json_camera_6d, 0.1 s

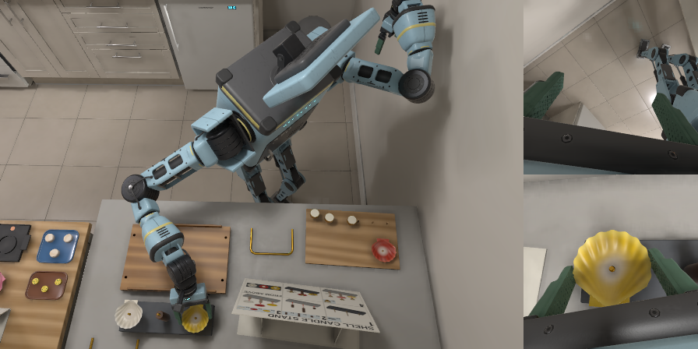R -223 477 1216, 12 89 45, -98 17 -7, 89. L 475 -496 1367, 1 45 90, -73 62 -30, 110. Base. Camera 1378, -2 -45 -89
{"right": {"position": [-0.223, 0.477, 1.216], "rotation": [0.135, 0.431, -0.892, -0.984, 0.167, -0.068], "gripper": 0.089}, "left": {"position": [0.475, -0.496, 1.367], "rotation": [0.685, 0.650, -0.330, -0.729, 0.616, -0.300], "gripper": 0.110}, "base": [0.000, 0.000, 0.000]}

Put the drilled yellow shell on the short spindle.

{"right": {"position": [-0.223, 0.477, 1.218], "rotation": [0.134, 0.430, -0.893, -0.984, 0.168, -0.067], "gripper": 0.086}, "left": {"position": [0.475, -0.496, 1.367], "rotation": [0.685, 0.649, -0.331, -0.729, 0.616, -0.300], "gripper": 0.110}, "base": [0.000, 0.000, 0.000]}
